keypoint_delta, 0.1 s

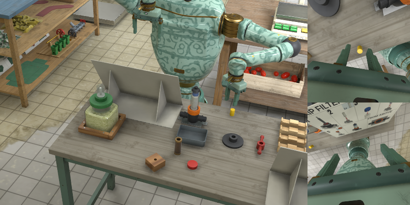R -6 836 1687, 0 100 0, -94 0 35, 110. L 394 1095 1530, -1 100 -1, -59 0 81, 43. Base. Camera 2009, 2 59 81, 100 -3 0

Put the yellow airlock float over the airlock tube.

R500500500499500500499500500 L520522523502500501502500501 B500500500
